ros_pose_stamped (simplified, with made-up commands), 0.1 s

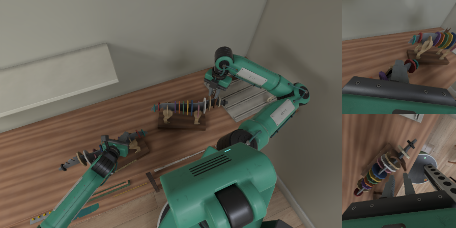R 272 -494 310, 0 8 -100, -100 3 0, 22. L 538 -110 213, 32 -85 -41, -93 -36 1, 0. Base. Camera 102 73 994, 34 -43 -83, -82 -57 -4
right_pose: {position: {x: 0.2722, y: -0.4938, z: 0.3103}, orientation: {x: -0.695, y: 0.718, z: 0.028, w: 0.026}}
right_gripper: {position: 0.0217}
left_pose: {position: {x: 0.5383, y: -0.1103, z: 0.2132}, orientation: {x: 0.696, y: -0.472, z: 0.443, w: 0.310}}
left_gripper: {position: 0.0000}
base: {forward: 0.0000, left: 0.0000, turn_left: 0.000}

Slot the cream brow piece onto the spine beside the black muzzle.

right_pose: {position: {x: 0.2455, y: -0.5401, z: 0.2985}, orientation: {x: -0.667, y: 0.744, z: 0.021, w: 0.019}}
left_pose: {position: {x: 0.5382, y: -0.1115, z: 0.2095}, orientation: {x: 0.698, y: -0.473, z: 0.440, w: 0.308}}
left_gripper: {position: 0.0005}
